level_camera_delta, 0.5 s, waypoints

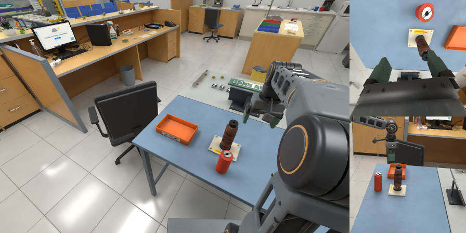R 318 395 412, 0 100 0, -96 0 27, 86. Base. Camera 694, 0 67 74, 100 0 0

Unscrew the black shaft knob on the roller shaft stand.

R460561589501566500480 B500500500
